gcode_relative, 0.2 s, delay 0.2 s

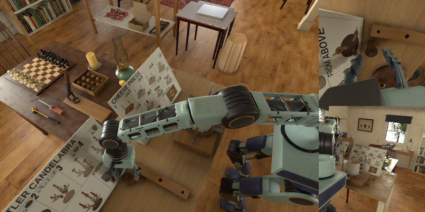R 617 378 91, -4 14 -99, -94 -33 -1, 69. Base. Camera 392 502 833, 26 -53 -80, -92 -39 -3

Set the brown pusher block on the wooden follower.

G91 G1 X-0.4 Y-0.3 Z-13.9
